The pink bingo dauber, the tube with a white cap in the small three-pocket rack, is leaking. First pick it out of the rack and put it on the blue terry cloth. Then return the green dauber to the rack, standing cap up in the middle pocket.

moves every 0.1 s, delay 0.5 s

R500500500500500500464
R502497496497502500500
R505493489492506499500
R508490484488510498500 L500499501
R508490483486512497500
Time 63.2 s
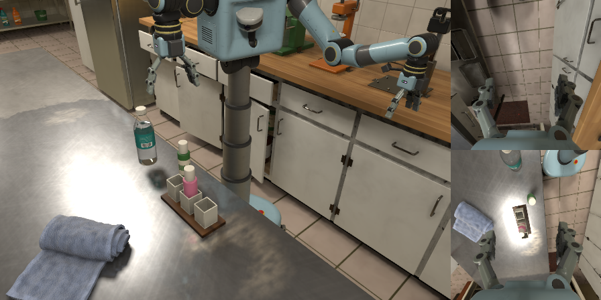C535 R468591459500600500585500552104e413515514 L652632503501600500584499554104e611600567

R507491484485512497500
R507491485485512497500
R506492486485512498500
R506492487485512498500
R506492487485512498500
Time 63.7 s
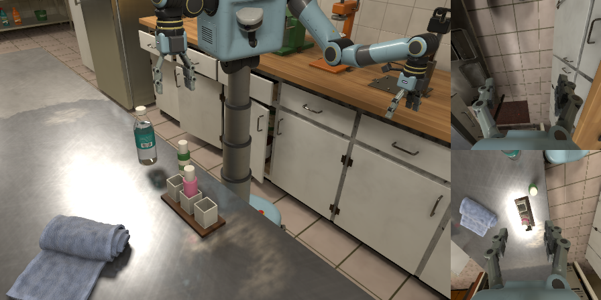C535 R471589454501599488590504544068e414513514 L652632503501600500584499554104e611600567

R505492487485512498500
R505492487485512498500
R505491487485512497500
R505491487485512497500
R506491487485512497500
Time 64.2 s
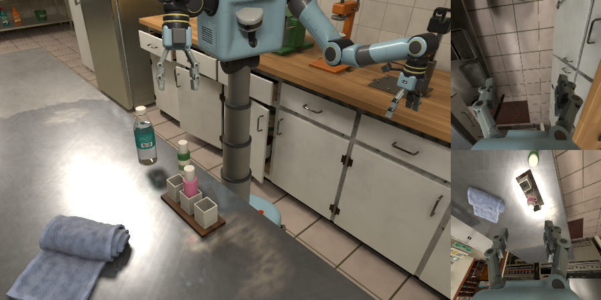C535 R474585447500593463597509522068e413512516 L652632503501600500584499554104e611600567

R506491486485512498500
R506490485485512498500
R506490485487511498500
R506490486489509498500
R505493490492506498500
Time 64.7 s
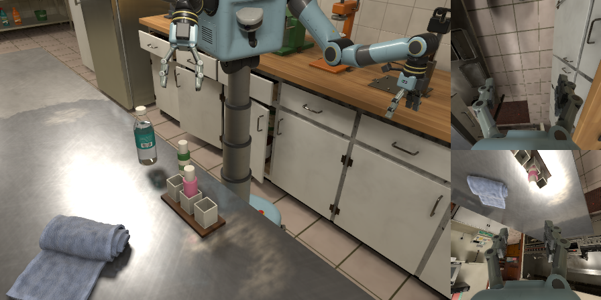C535 R476581440493580441600507498068e419505516 L652632503501600500584499554104e611600567

R502496495
hold
hold
hold
hold
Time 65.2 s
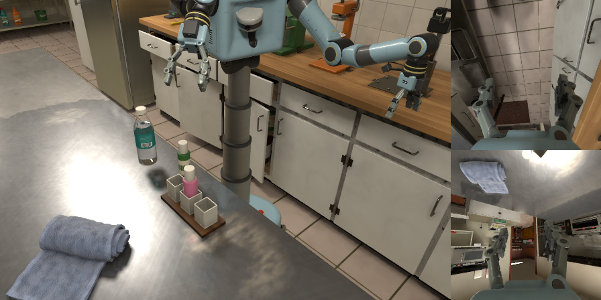C535 R480576432483565426598501479068e436494514 L652632503501600500584499554104e611600567

hold
R500500501
hold
R500499501
hold
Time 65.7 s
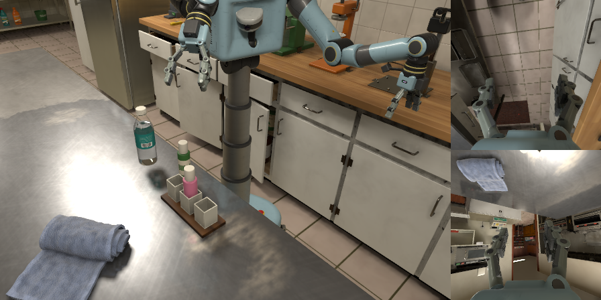C535 R480575432483564425597500478068e438493514 L652632503501600500584499554104e611600567

hold
R500500501
hold
R500503501e501503500 L500503500e500503500
R500508501e501508500 L500508500e500509500
R500514500e501514500 L499515501e500515500
R500519500e501519499 L499519500e500520500
R500524500e501523498 L500524500e500523500
R500528501e500525497 L500527500e500525501
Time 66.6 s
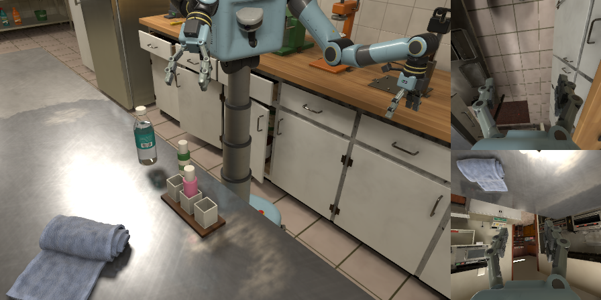C535 R480576432483564425597500478068e438493514 L652632503501600500584499554104e611600567

R500525501e500524498 L500525501e500524501
R500522501e500522499 L500522501e500523500
R499520500e500522500 L500521501e500522500
R499520500e499522500 L500521501e500522500
R500521500e500522500 L500521500e500522500
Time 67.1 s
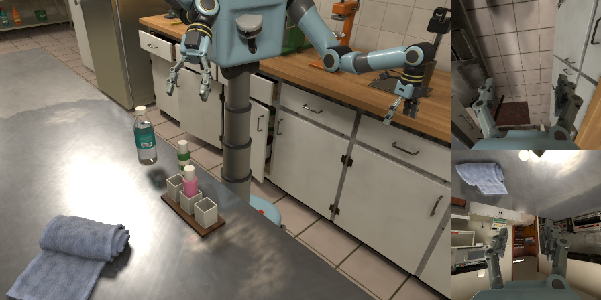C535 R480585432483564425597500478068e439503513 L652641503500600500584499554104e611610567

R500520501e500521500 L500520500e500522499
R500521501e500522499 L500521500e500522499
R500520500e499522500 L500520500e500522499
R500522500e500523499 L500522500e500523499
R500522500e499523499 L500522500e500523499
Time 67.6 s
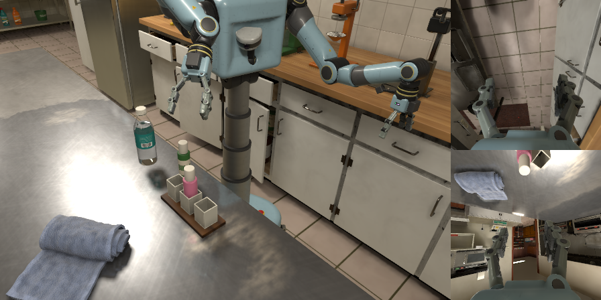C535 R480597432483564425597500478068e438514512 L652653503501600500584499554104e611622567

R500521501e499522499 L500524500e500523499
R499520501e499522500 L500524501e500523499
R499519501e499521500 L500523501501500501500e501523499
R500521500e499523500 L500525501e501523499
R500521500e499523500 L500525500e500524499
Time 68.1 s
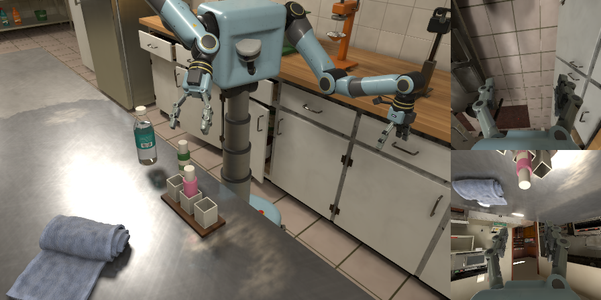C535 R480608432483564425597500478068e438525512 L652664503501600500584499554104e611633567

R500521500e498523499 L499526501501500500500e500525499
R500518501e497522501 L499522501e500524499
R500513501e497519503 L499518501e501521498
R499507501e498512503 L500510500e501513499
L500503500
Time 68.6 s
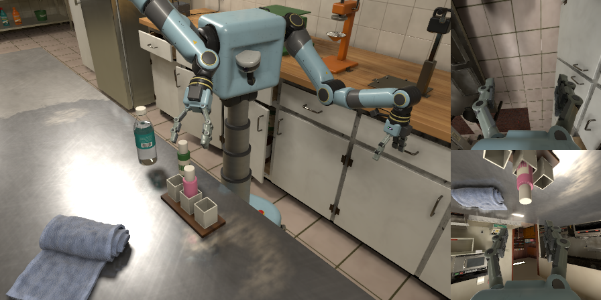C535 R480619432483564425597500478068e437537512 L652677503500600501584500554104e612645566

L500499500500500500500
R500500501
hold
hold
R498510496500500500497
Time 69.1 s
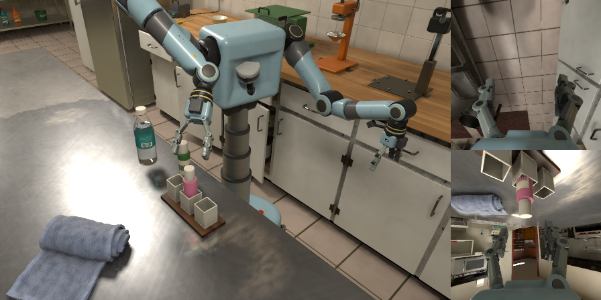C535 R480625432483564425597500478068e436544512 L652686503500600502584499554104e612654566

R497521491500500500488
R496534486
R496540486
R497538491
R498531496 L500500501
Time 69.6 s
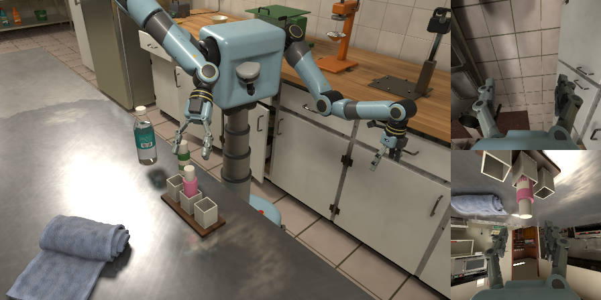C535 R480625432483564425597500478068e436544512 L652685503500600502584499554104e612653566

R499522500
R500517501
R500509501
hold
hold
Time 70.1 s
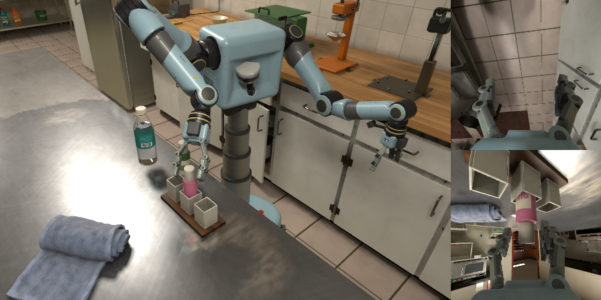C535 R478643426483564425597500478056e440553501 L652686503500600502584499554104e612653566

R500499501500500500476
hold
hold
hold
hold
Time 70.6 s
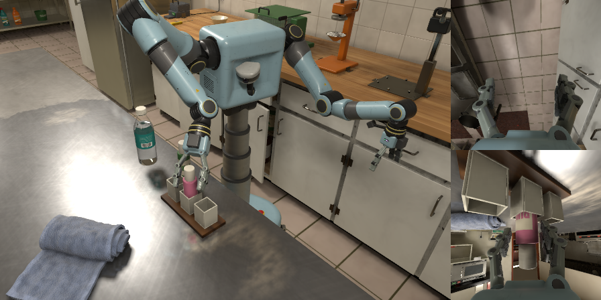C535 R478649426483564425597500478056e441555499 L652686503500600502584499554104e612653566

hold
R500500500500500500494
R500501500
R500503500500498500500
R500503500500495500500
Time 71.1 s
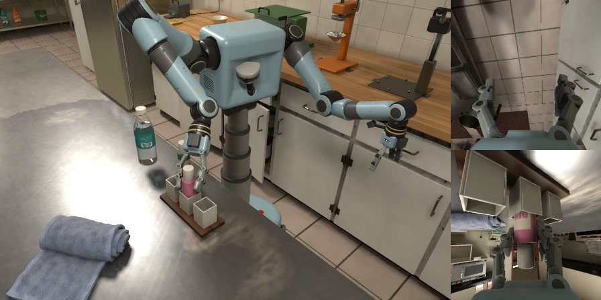C535 R478648426483564425598500478038e442555499 L652686503500600502584499554104e612653566

R501503500500491500500
R501502500501491500500
R501501500501492500500
R501494500500495500500
R500485500
R500476500
R500471501
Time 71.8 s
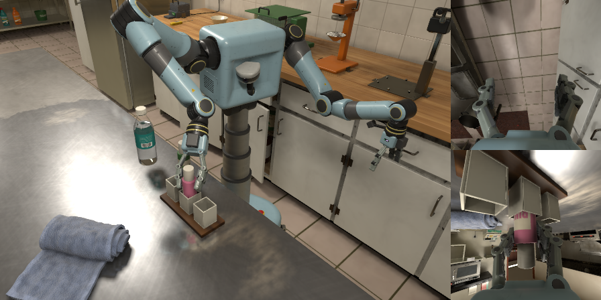C535 R479648426489564424599500485038e436557499 L652686503499600502584499554104e612653566

R500471501
R500473500
R500478500
R500484500
R500491500
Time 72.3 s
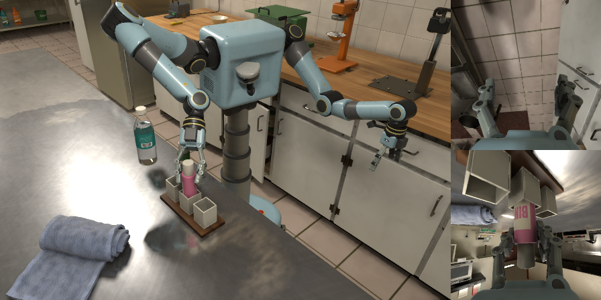C535 R479642426493564424600500491038e428560503 L652686503499600502584499554104e612653566

hold
hold
hold
R497489499
R493480495
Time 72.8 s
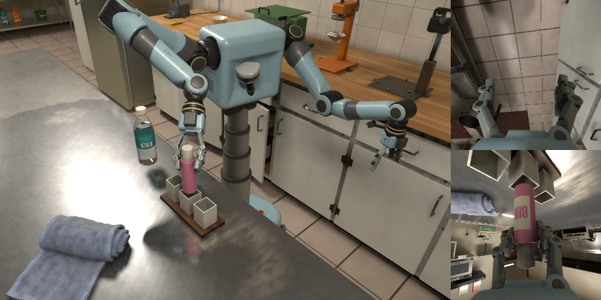C535 R479631426493564424600500491038e425556508 L652686503499600502584499554104e612653566

R481476484500501500500
R469480474
R460488466500502500500
R456496463499503500500
R455501463499503501500
R455503463499503501500
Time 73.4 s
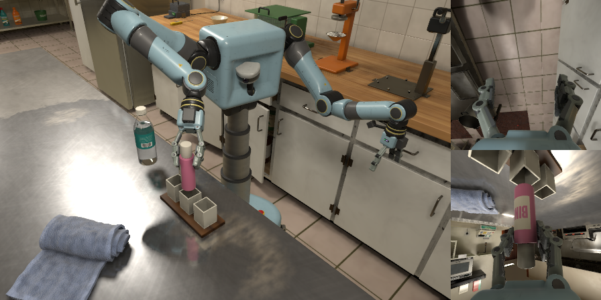C535 R477626424493564424600500491038e421557511 L652686503499600502584499554104e612653566

R455505463500503501500
R455505463500504501500
R455505463
R455505464499503500500
R455509464500503500500
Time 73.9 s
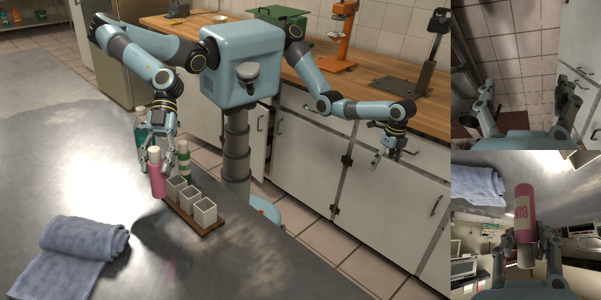C535 R457623406491565424599500487038e412571509 L652686503499600502584499554104e612653566

R456513464500504500500
R460521467500503501500
R465528471499503501500
R474533479
R483533486499502501500
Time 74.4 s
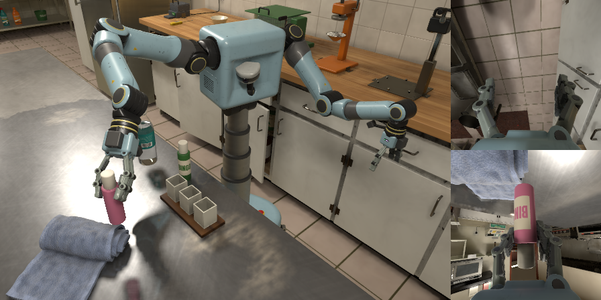C535 R437626389487565425599500483038e417571505 L652686503500600502584499554104e612653566

R492528493
R498520498
R501510500
R502503501
hold
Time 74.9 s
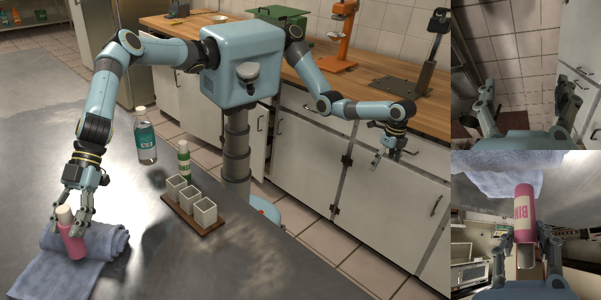C535 R417640372484565425598500478038e432580490 L652686503500600502584499554104e612653566

R501499501
hold
hold
R500500501
R500502501
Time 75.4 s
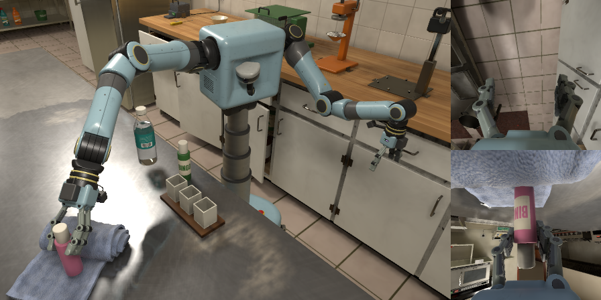C535 R416647371482564425597500477038e434583488 L652686503500600502584499554104e612653566

R500504501
R500505500
R500504500
R500504501
R500504501
R500505501
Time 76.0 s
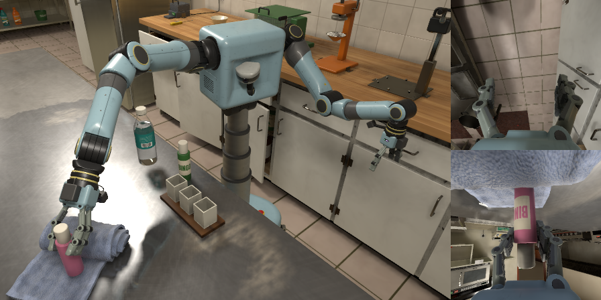C535 R416648371482564425597500477038e434583488 L652686503500600502584499554104e612653566

R500505501
R500498501
hold
hold
hold
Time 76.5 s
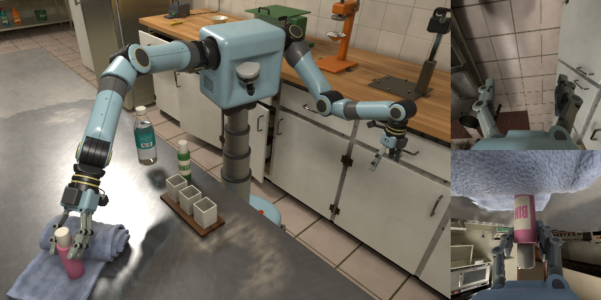C535 R416650371483564425597500477038e435585487 L652686503500600502584499554104e612653566

hold
hold
R500500501500500500519
hold
hold
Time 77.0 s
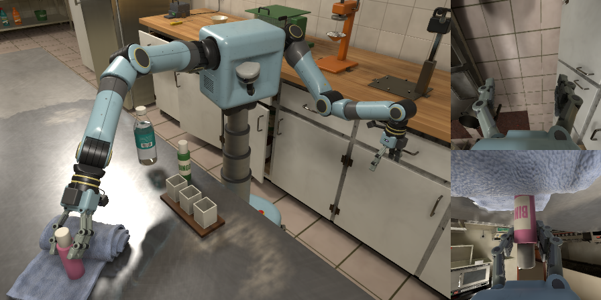C535 R416650371483564425597500477038e435584487 L652686503500600502584499554104e612653566

hold
hold
hold
R501495504500500500511
R503487512
R507476523501500499500
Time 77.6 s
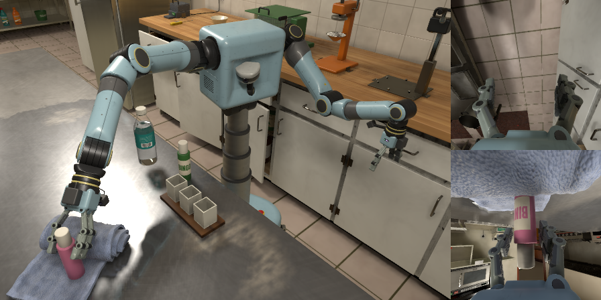C535 R416650371483564425597500477057e435584487 L652686503500600502584499554104e612653566

R512468533502501498500
R519467540504502498500
R527472545506503498500
R533481547508503497500
R538489547509504496500
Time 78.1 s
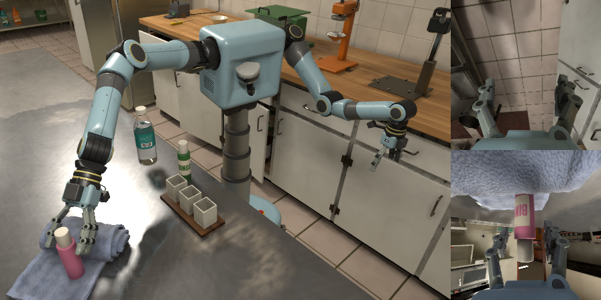C535 R417646375483565426597500477068e428580492 L652686503499600503584499554104e612653566

R539495548511505496500
R539498549512505496500
R537499551512505495500
R536499552512505495500
R534499553513505495500
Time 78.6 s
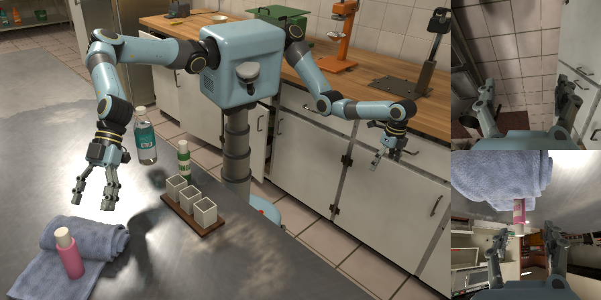C535 R428634395482572433596499473068e412579506 L652686503499600502584499554104e612653566

R533499555513505495500
R532499556513505495500
R531500556512505495500
R529499556512505496500
R529499557511504496500
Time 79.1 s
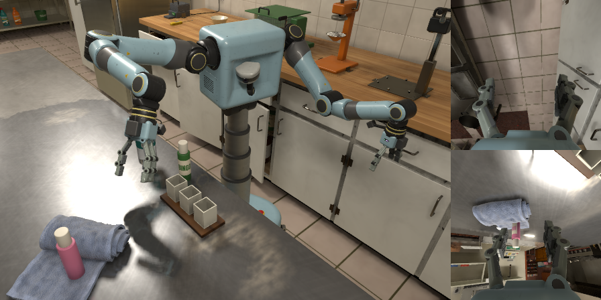C535 R446633420483584449594498465068e407581511 L652686503500600502584499554104e612653566

R526499554510503496500
R522499548508503497500
R516499538506502498500
R512499527
R508500517503500498500
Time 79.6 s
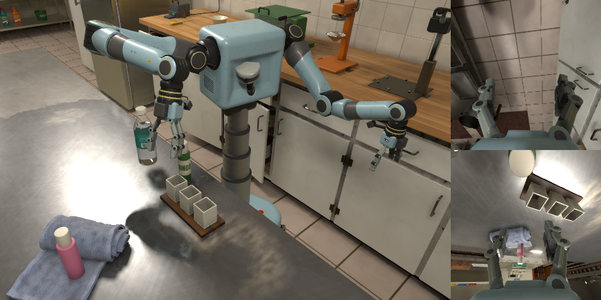C535 R462632447485593467590499456068e407574514 L652686503500600502584499554104e612653566

R504500508
R501500504
R500500502
hold
hold
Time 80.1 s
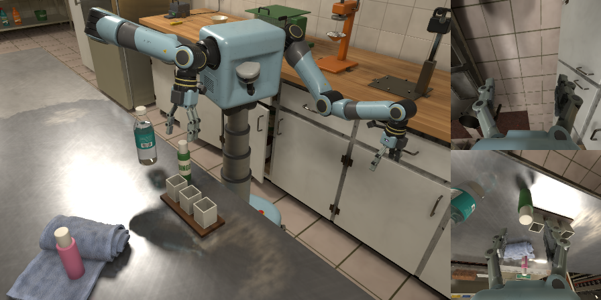C535 R470632466487596475588500453068e408566518 L652686503500600502584499554104e612653566

hold
R499510499500503500500
R498523499500507500488
R497536499500509500500
R497541498500510500500
R498538499
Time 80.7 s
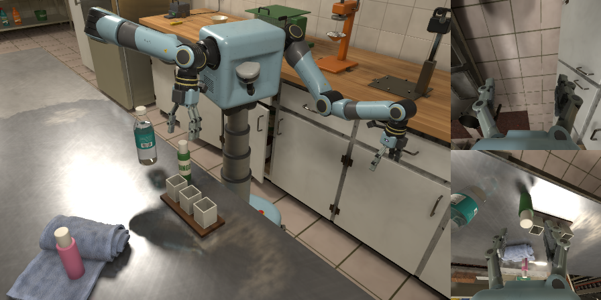C535 R471632468488597477588500453068e408566519 L652686503500600502584499554104e612653566

R500530501
R501521501500500500500
R500515501
R500507500
hold
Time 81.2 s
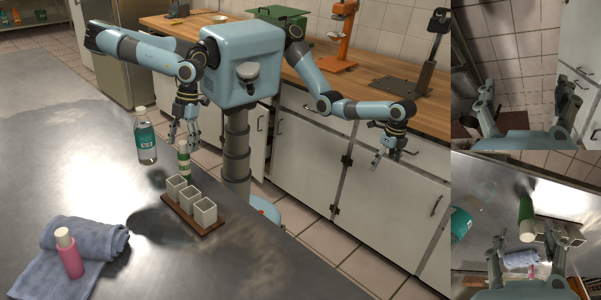C535 R470647467485597479582500442068e408577512 L652686503500600502584499554104e612653566

hold
R500500501500500500470
hold
hold
hold
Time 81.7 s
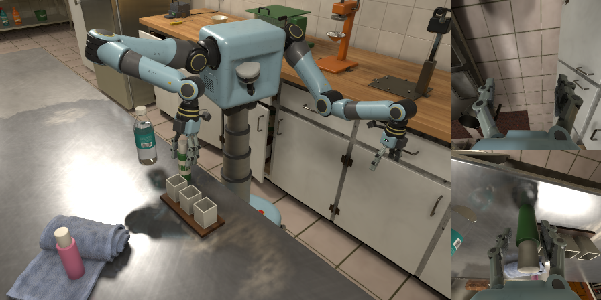C535 R470655467485597479581500442056e408580510 L652686503500600502584499554104e612653566

hold
hold
hold
hold
R500489500
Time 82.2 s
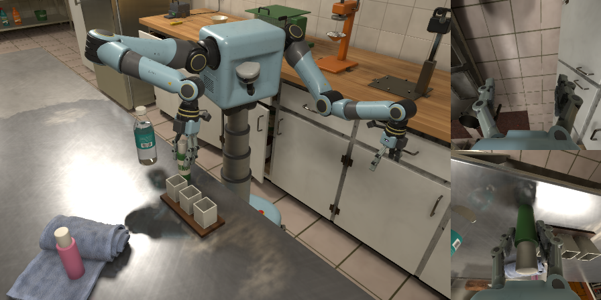C535 R470655467485597479581500442039e408580510 L652686503500600502584499554104e612653566

R500477499500499499500
R501463495499495499500
R502455490499490498500
R503454478499486497500
R505461467500483496500
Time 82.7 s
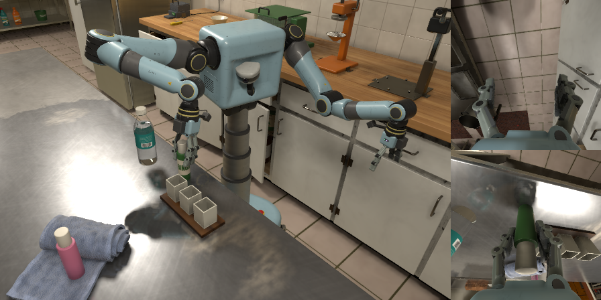C535 R470655467485597479581500442038e408579510 L652686503500600502584499554104e612653566

R506474456499482496500
R508485451499482496500
R508494448498483496500
R508499448498484497500
R506503455498487497500
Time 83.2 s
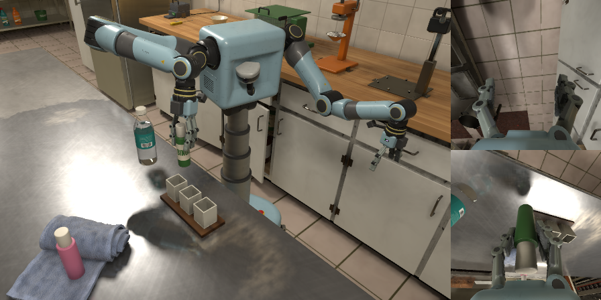C535 R471636461492597477589496455038e408571515 L652686503500600502584499554104e612653566

R505507464499491498500
R502510478499495499500
R501511490499497499500
R500508498
R500504500
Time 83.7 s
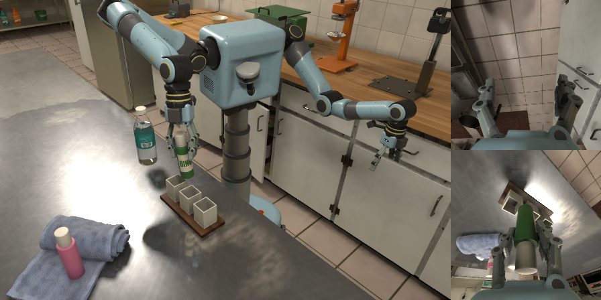C535 R476631434506597476598490485038e427553510 L652686503500600502584499554104e612653566

hold
hold
hold
hold
hold
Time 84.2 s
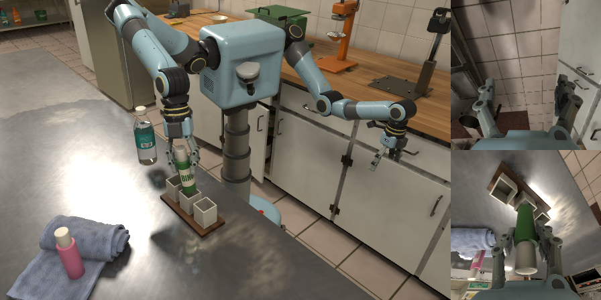C535 R477635428509596475599488490038e431553506 L652686503500600502584499554104e612653566

hold
R501501501
R502502500
R503502500
R502502500
R500502501
R500502501
R500501501
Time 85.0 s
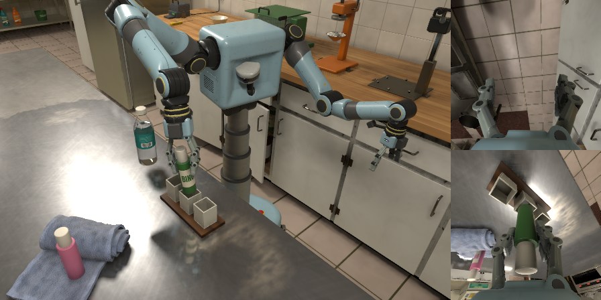C535 R477635428509596475599488490038e432554505 L652686503500600502584499554104e612653566

R501501501
R500499500
hold
hold
R500499501
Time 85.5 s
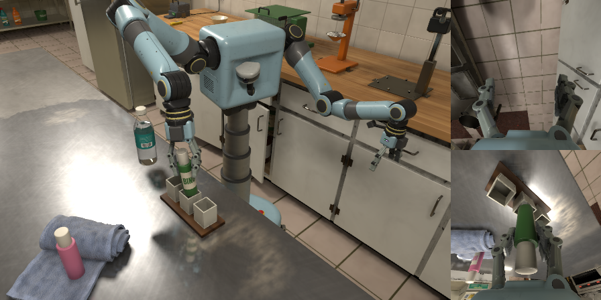C535 R478637428509596475599488490038e433554505 L652686503500600502584499554104e612653566

hold
hold
hold
R498498500
R497498500
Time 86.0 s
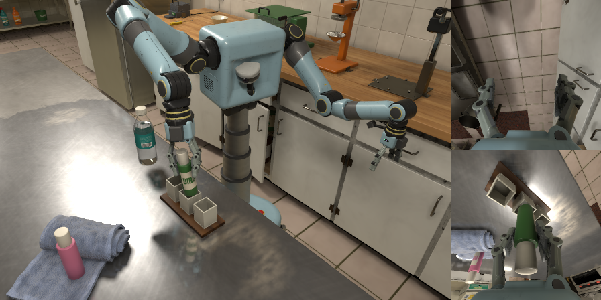C535 R478637427509596475599488490038e433554505 L652686503500600502584499554104e612653566

R496498500
R496499501
R495500501
R496501500503500501500
R498501499505500502500
R500501498505500503500
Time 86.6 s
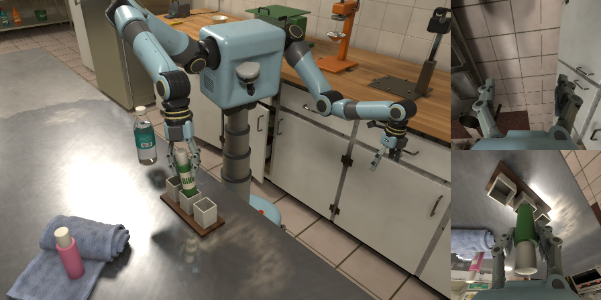C535 R477637427510596475599488490038e432554505 L652686503500600502584499554104e612653566

R501501499504500504500
R501501500502499504500
R502502501500499505500
R502502502497500505500
R501503503496500504500
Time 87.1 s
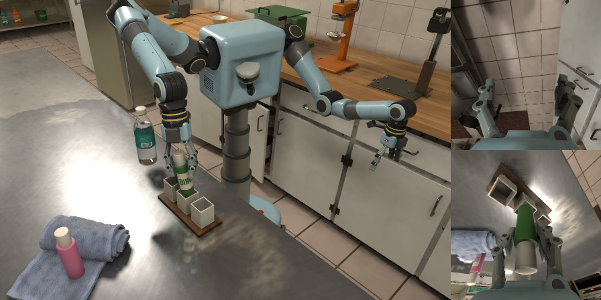C535 R476637427508598480599490490038e433554504 L652686503500600502584499554104e612653566

hold
hold
hold
hold
R496504503497499498500
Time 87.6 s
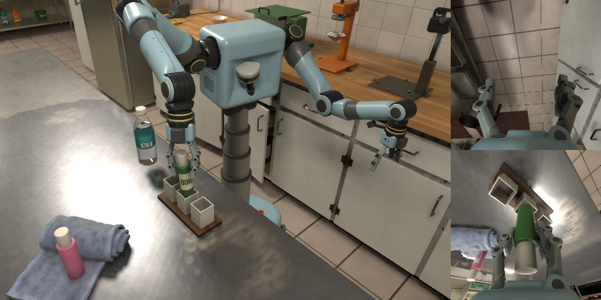C535 R477637427502598479599496490038e439552502 L652686503499600502584499554104e612653566

R494503505494498495500
R494503507492497496500
R497502507492497499500
R501502505493497503500
R502503504496497504500
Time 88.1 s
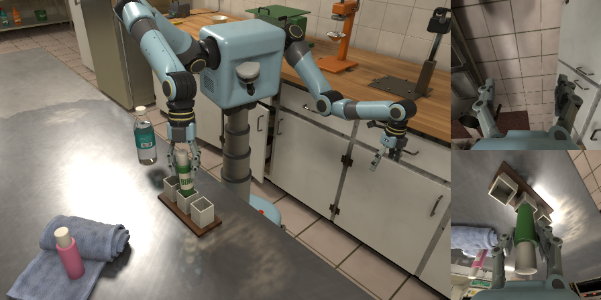C535 R477637427501597478599496490038e438551503 L652686503499600502584499554104e612653566

R501504502500496505500
R501504500502496505500
R501500498503497504500
R501498499503499502500
R500498499502500501500
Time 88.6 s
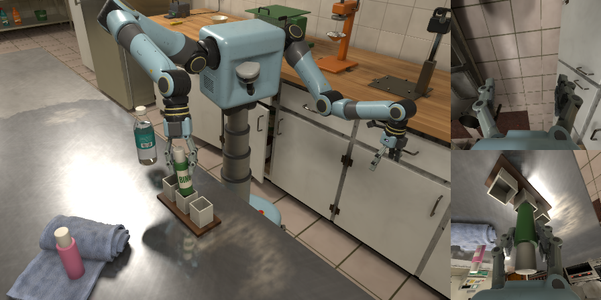C535 R475637429506593464600492495038e424557508 L652686503499600502584499554104e612653566

R500499500
hold
hold
R500500499503500501500
R501503498506501502500
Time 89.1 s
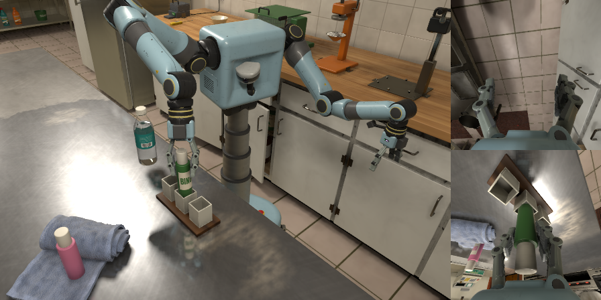C535 R476638429502595469600498500038e431554506 L652686503500600502584499554104e612653566

R501511497505507501500
R501519499502514500500
R499529500500513499500
R499530499
R499521501
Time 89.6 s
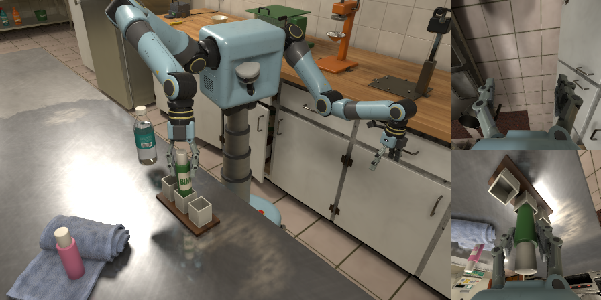C535 R476639428500596473600500499038e435552504 L652685503500600502584499554104e612653566

R500512502
R500505502
R500502501
hold
hold
